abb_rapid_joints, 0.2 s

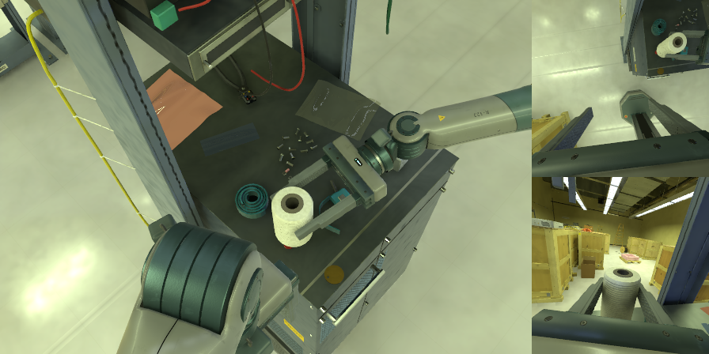R joints 74 45 -89 96 -17 24 -89, 681 -32 1189, 24 95 -17, 97 -25 -1, 72. L joints 129 40 -99 105 122 -98 64, 519 203 1400, 0 0 -100, 0 -100 0, 128. Torso joints 867. Camera 386 239 2001, 40 -31 -86, -71 -70 -7
T_ROB_R: MoveAbsJ [74.2,45.1,-88.6,96.2,-17.5,23.5,-88.6], vmax, fine, tool0;
T_ROB_R: g_MoveTo 72.1;
T_ROB_L: MoveAbsJ [128.7,40.1,-99.2,104.6,122.4,-98.1,64.4], vmax, fine, tool0;
T_ROB_L: g_MoveTo 128.0;
Set_torso [866.8];

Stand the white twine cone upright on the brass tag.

T_ROB_R: MoveAbsJ [72.5,48.2,-88.3,102.0,-18.9,31.2,-90.1], vmax, fine, tool0;
T_ROB_R: g_MoveTo 64.0;
